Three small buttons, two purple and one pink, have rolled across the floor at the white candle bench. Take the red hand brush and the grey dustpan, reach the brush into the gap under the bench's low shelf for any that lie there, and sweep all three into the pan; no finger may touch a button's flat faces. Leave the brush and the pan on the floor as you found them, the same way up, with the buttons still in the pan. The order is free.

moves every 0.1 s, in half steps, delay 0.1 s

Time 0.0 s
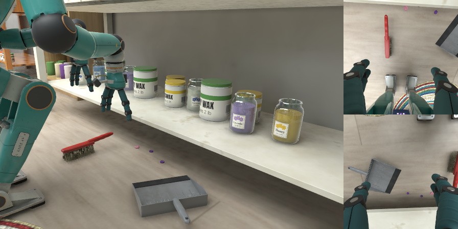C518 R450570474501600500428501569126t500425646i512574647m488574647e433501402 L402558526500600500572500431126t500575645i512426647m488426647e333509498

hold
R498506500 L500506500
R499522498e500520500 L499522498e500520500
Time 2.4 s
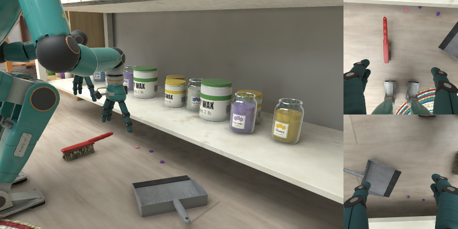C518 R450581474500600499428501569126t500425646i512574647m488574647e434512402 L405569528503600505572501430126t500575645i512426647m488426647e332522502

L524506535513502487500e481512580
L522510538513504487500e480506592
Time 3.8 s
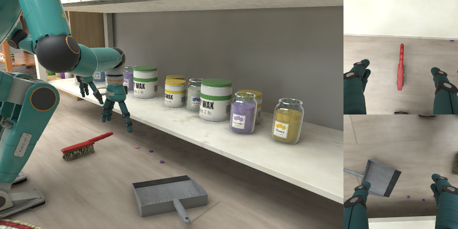C518 R450581474500600499428501569126t500425646i512574647m488574647e434512402 L402580559516595525573506432126t500575645i512426647m488426647e320513560

L500500500
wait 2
R500506500e507502498 L500506500e499514487
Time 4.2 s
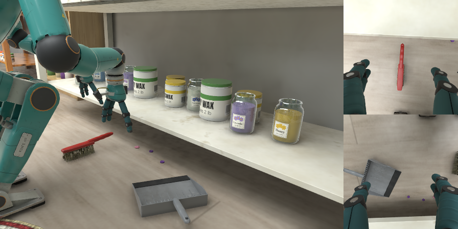C518 R450581474500600499428501569126t500425646i512574647m488574647e434512402 L402580559516595525573506432126t500575645i512426647m488426647e320513560

R499518498e517508496 L499518498500500502500e495532478
R499532498e526520496 L497534497e496546485
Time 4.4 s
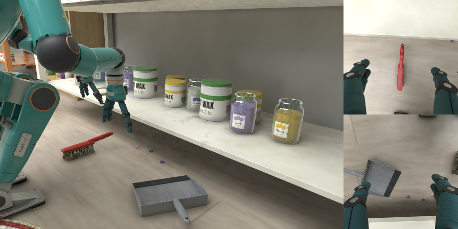C518 R450582474500600499428501569126t500425646i512574647m488574647e435512402 L402581559516595525573506432126t500575645i512426647m488426647e320514559

R498544500e527530498 L500546500e499552496
R498554500e527536500 L500556500e500554500
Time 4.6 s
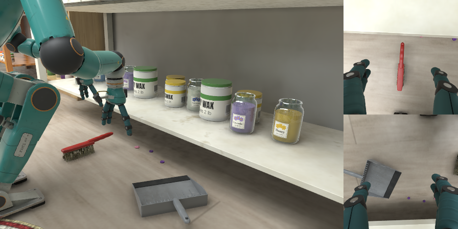C518 R450585474500600499428501569126t500425646i512574647m488574647e437514402 L401585558515596525573506432126t500575645i512426647m488426647e319519557

R500552500e522536501 L500550498e501552502
R500544500e518538500 L500544500e501550506
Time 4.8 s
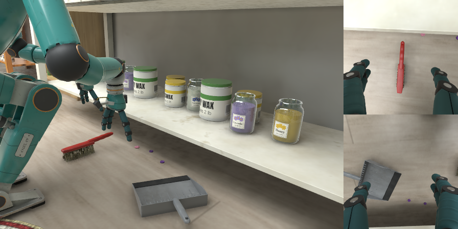C518 R450591474500600499428501569126t500425646i512574647m488574647e440518402 L401591558515596525573506432126t500575645i512426647m488426647e319525557

R500538500e518538500 L501538502e500548508
R502540500e518536500 L501540502e501548506
